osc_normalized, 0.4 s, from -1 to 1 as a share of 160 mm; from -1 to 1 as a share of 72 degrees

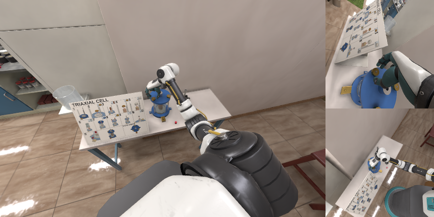R 524 -306 203, 0 0 -100, 73 68 0, 35, tips 14 21 124, 24 72 125, 6 72 125, -10 40 66, -22 39 59. Base. Head -35 50. Camera 58 -49 714, 52 -37 -77, -58 -81 0

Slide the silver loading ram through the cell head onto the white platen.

[0.006, -0.404, 0.160, -0.003, 0.000, -0.184, 0.23, 0.007, -0.005, -0.001, 0.000, 0.000, 0.000, 0.000, 0.000, 0.000, 0.000, 0.000, 0.000, 0.000, 0.000, 0.000, 0.000, 0.000, 0.000, 0.000, 0.000]
